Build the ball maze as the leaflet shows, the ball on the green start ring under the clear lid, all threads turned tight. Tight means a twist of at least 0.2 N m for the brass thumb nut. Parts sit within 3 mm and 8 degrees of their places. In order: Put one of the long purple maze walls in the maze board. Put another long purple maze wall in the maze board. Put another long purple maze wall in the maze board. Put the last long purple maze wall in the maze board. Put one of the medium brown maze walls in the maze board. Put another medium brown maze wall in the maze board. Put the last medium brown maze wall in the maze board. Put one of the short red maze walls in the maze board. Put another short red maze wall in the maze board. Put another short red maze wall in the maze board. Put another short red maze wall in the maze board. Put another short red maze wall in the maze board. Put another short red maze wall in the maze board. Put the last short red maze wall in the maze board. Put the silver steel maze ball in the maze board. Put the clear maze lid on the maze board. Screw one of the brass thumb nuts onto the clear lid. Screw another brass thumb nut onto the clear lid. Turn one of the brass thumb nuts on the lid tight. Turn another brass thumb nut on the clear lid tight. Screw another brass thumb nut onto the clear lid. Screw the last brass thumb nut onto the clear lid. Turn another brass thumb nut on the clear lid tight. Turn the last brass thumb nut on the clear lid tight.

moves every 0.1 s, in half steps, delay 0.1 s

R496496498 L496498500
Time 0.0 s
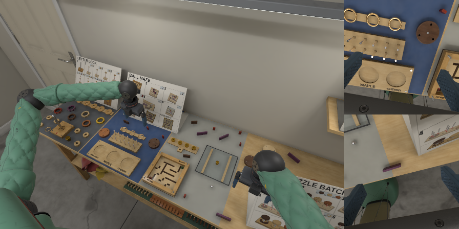C547 R567691323500600500587500450110e573619197 L444698424500600500587500450110e319658427

L491490489
L484480473500502500500
L471464450500506500500
L459448425500508500500
L450436410500508500500e473474488
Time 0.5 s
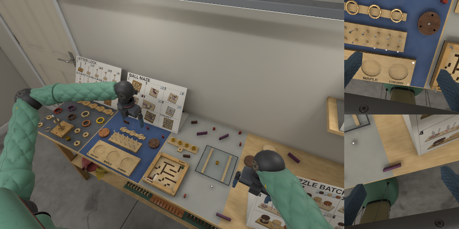C547 R567691323500600500587500450110e573619196 L439691415500600500585500447110e315655425

L447432402498508500500e473470486
R498498500 L445432402498508500500e475468484
L447434402498508500500e481468485
L446432404498510502500e481466487
L446432404498510502500
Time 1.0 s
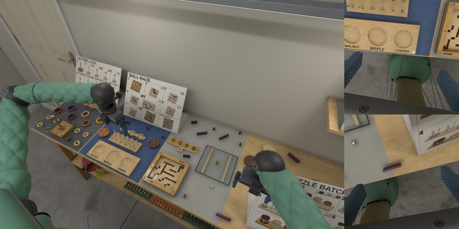C547 R567691323500600500586500450110e573619197 L426675390500600500581500441110e307646421

L445430400498510502500
L445432400498508500500
L447432402498508500500e489458481
L446432404498508502500e493452480
L448436406498508502500e493456481
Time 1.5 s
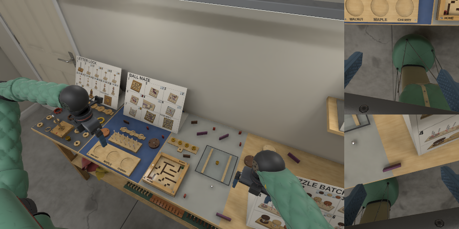C547 R567691323500600500586500450110e573619197 L413658365499600500576500435110e303635415

L454442417498508502500e497460484
L464456437498506502500
L477470460498504500500
L486484477
L491492489498502500500
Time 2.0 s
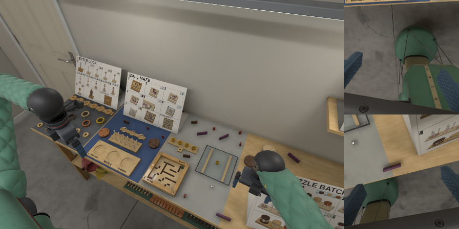C547 R567691323500600500586500450110e573618197 L405648351499600499573500431110e301627412

hold
hold
hold
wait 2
L494496500
hold
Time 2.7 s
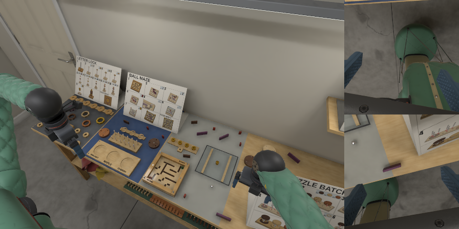C547 R567691323500600500587500450110e573619197 L405648351499600499572500431110e301627412

hold
L496498498
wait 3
R498494498
R498494496
R498494494500502500500
R496494494
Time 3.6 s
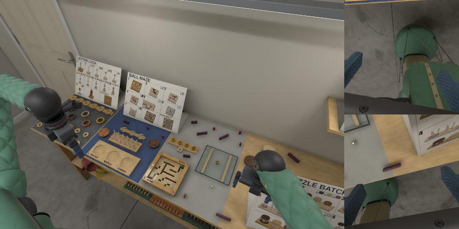C547 R567691322500600500586500450110e573619197 L405648350499600499572500431110e301627412

R499494492502502500500
R499494492502504500500e498496500
R499492490502504502500e498496498
R499490490502504502500e498498498
R499492488502504502500e500502496
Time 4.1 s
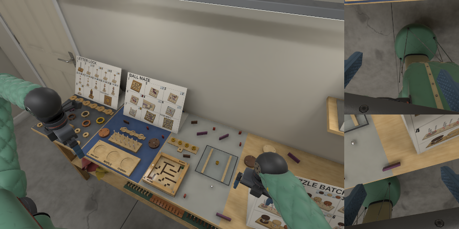C547 R568690320499600502585502447110e573620193 L405647350499600499572500431110e301627412

R499492486502504502500e498502494
R499490486502504502500
R499490484502506502500
R499488484502506502500e499504490
R499490484502506502500e497502490
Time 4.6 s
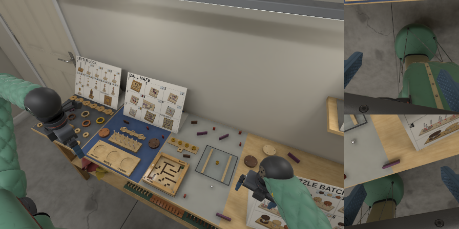C547 R568688317496600504582505443110e572623188 L405647350499600499572500431110e301627412

R497490484504506502500e497504488
R497490482504506504500e497508486
R497490482504508504500
R497492482504508504500
R495492482504506504500e499512486
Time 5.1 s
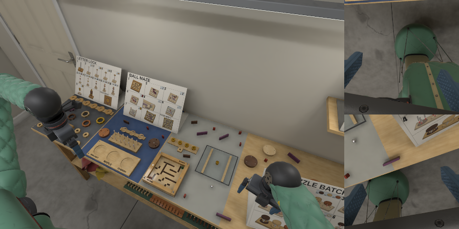C547 R568687313494600507579509439110e571628182 L405648350499600499572500431110e301627412

R495490482502506504500e497506486
R493490481502508504500e497508486
R491492483504508506500e499516486
R491492483506506506500e499520484
R491490483504506506500
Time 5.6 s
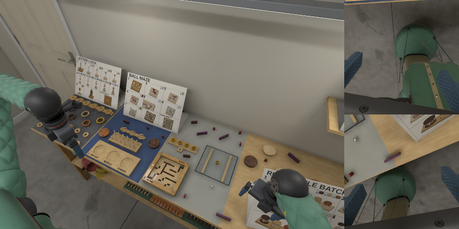C547 R567685308489599511574516434110e571634176 L405647350499600499572500431110e301627412

R491492483504506506500
R489492485504506506500
R487492485505506508500
R485494487505506508500
R485494487503504508500
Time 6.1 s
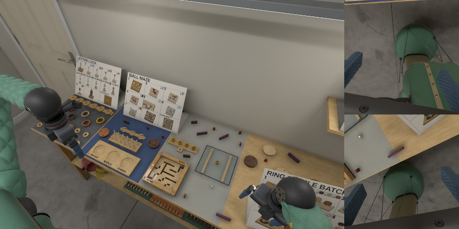C547 R565684305484597516569523431110e571644170 L405648350499600499572500431110e301627412

R483494489503504508500
R483492491503504508500
R480494493505504508500e506534496
R478494493505504508500e508542497
R478494495505502508500e512548503
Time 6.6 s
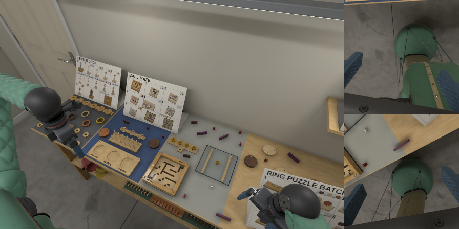C547 R561683303476595521564531430110e571651167 L405648350499600499572500431110e301627412

R478492497503502508500e514546507
R476492498503502508500e515550509
R474492500503500508500e517552513
R472490502503498508500e519552517
R470492502503498508500e521558521
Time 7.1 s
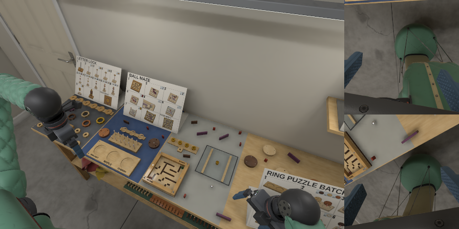C547 R556681304470592524561538431110e573660168 L405648350499600499572500431110e301628412

R470490504503498508500e520556523
R468488506503498508500e522554528
R467488508501498508500e522550532
R467486508502496506500e522546534
R465486508502496506500
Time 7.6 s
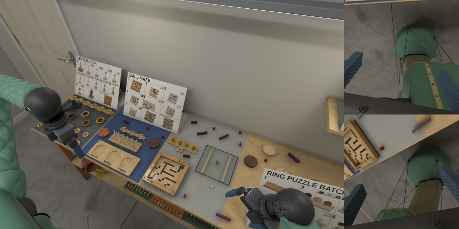C547 R548679306463589526560544433110e577669172 L405647350499600499572500431110e301627412

R463484510502496506500
R463484510502496506500e519540541
R463484510502494504500e519528539 Le504500502
R461480509502494504500e521526542
R455478511502492504500e527530552
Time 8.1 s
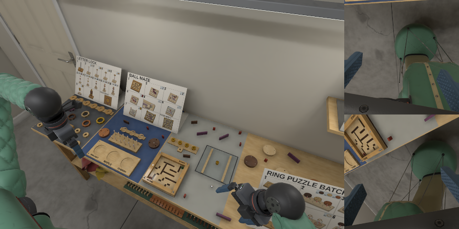C547 R541677308458587525560547435110e580676179 L405648350499600499572500431110e301627412

R453476513500492504500e526524556
R457478511500492502500e523514552
R459480509500492502500e519508547
R457478507500492500500e519506549
R459478507498494500500e519502551
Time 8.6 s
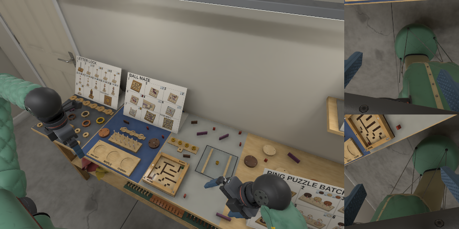C547 R530672311455586522563549440110e585679191 L405648351499600499572500431110e301627412

R459478507498492500500e519500549
R457478507498492500500e516496553
R458476505498492498500e517494551
R460476503498494496500e513488549 Le504502502
R460478501496492496500e511484547
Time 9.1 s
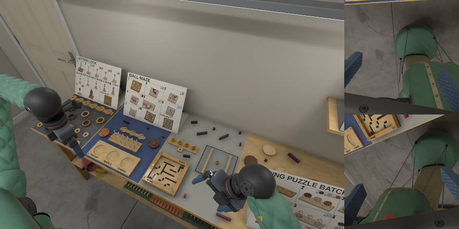C547 R520666313454587518568547443110e589677202 L405647351499600499572500431110e301627412

R460478501496492496500e511482549
R460478501496494494500e511480549
R460480499496494494500e509478545
R462478499496494494500e507472543
R462478497496494494500e507474541
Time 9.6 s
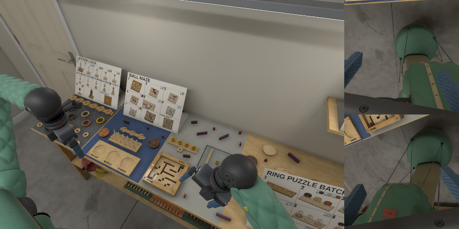C547 R510661313458590511574541446110e591670213 L405647351499600499572500431110e301627411

R464480498497494492500e505470542
R464482498497494492500e503466538
R466482496497496492500e501468538
R466484494497496492500e502470532
R468482494497496492500e500466534
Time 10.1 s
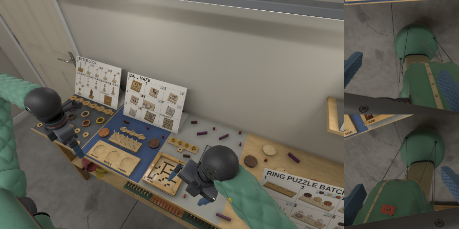C547 R502657313465593507579533448110e591661222 L405647350499600499572500431110e301627411

R470484494497496492500e498464530
R470484494497498490500e498464532
R472486492497498490500e496464528
R472486492497498490500e496464526
R474486492497498492500e494464524
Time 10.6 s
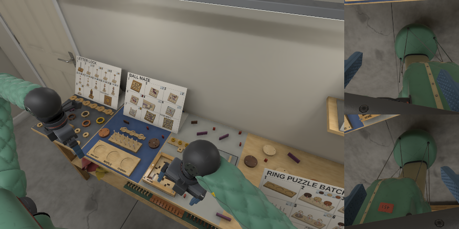C547 R496654311472596503582526449110e590651228 L405648351499600499572500431110e301627411

R477488490497498492500e493464520
R479490491497498490500e493464520
R479488491497500490500e495468520
R480488493497500492500e493468520
R480490493499500492500e491470517
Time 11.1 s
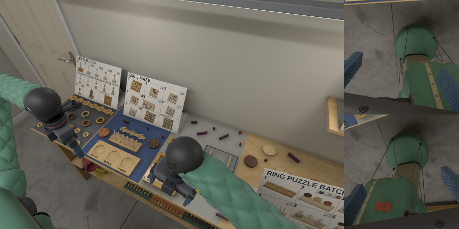C547 R490651309481598500585516449110e588642232 L404648351499600499572500431110e301627411

R483490491499500492500e491470513
R485490491499500492500e489470513
R485490491497500492500e491470513
R487492491499500492500e491476513 L498498498
R488494493499500492500e493478510
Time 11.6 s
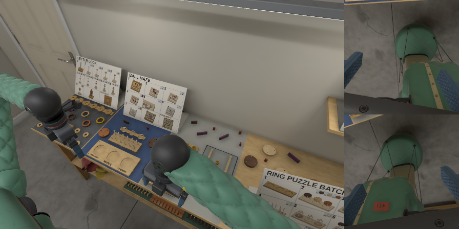C547 R486650307488599498586509449110e586633234 L404648351499600499572500431110e301627411

R488494493498500494500e491478509
R488494493498502494500e491478509
R490492493498502494500e493482508
R490494493498500494500e495484508
R492494493498500496500e495488508
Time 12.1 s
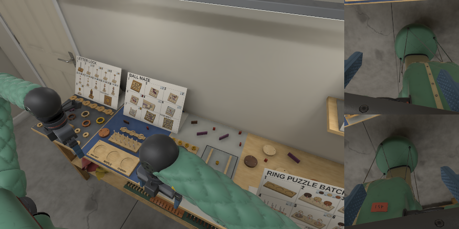C547 R484649306493600497585504448110e583627235 L404648351499600499572500431110e301627411

R492496493498500496500e496488506
R494496494e496490506
R494496496500500496500e498492506
R494496496e498494506
R494498496500502498500
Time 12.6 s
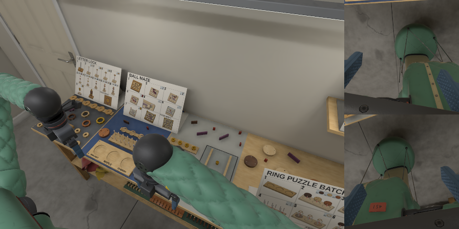C547 R483648305497600496586501448110e582624235 L404648351499600499572500431110e301627411

hold
hold
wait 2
R498496498
R496494496
hold
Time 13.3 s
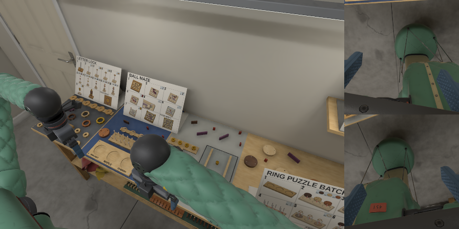C547 R483648305497600496585500447110e582623235 L404648351499600499572500431110e301627411

hold
hold
R498496498 L498496498
R498488498e502492506 L498488498e506498506
R498476498e502478506 L498476498e506484506
R498464498e502466506 L498464498e504470504
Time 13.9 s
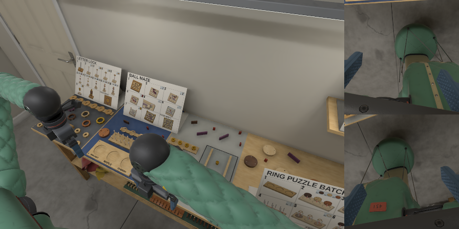C547 R483645305497600496585500447110e582621235 L405644351499600499572500431110e301625412

R498454498e502460506 L498454498e504462502
R498444498e500454506 L498444498e504458502
R498438498e499452508 L498438498e506454502
R498442498e499454508 L498442498e504456502
R498450498e502458506 L498450498e504458502
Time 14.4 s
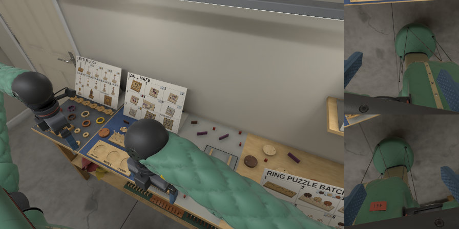C547 R483632305497600496585500447110e581608235 L404632351499600499572500431110e301612411

R498456498e502460506 L498456498e504462504
R498454498e502458506 L498454498e504460504
R498450498e502456506 L498450498e504458504
R498450498e502456506 L498450498e504458504
R498446498e502454506 L498448498e504456502
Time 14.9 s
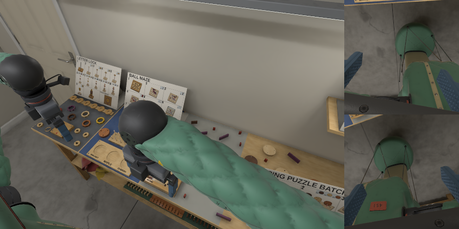C547 R483619305497600496585500447110e581596235 L404618351499600499572500431110e301600412

R498452498e502456506 L498452498e504460504
R498452498e502456506 L498450498e504458504
R498452498e502456506 L498450498e504458504
R498450498e502458506 L498452498e504458502
R498450498e501458508 L498452498e504460504
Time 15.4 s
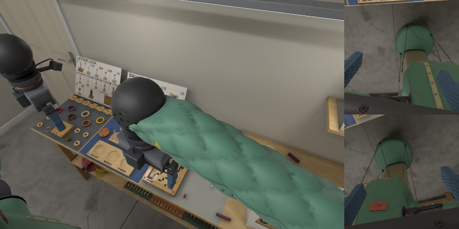C547 R483606305497600496585500447110e581584235 L404606351499600499572500431110e301588411

R498456498e502458506 L498456496e504462504
R498464498e502462506 L498464498e502464504
R498474496e504472506 L498474498e502476504
R498484496e502488506 L498484498
R498494498
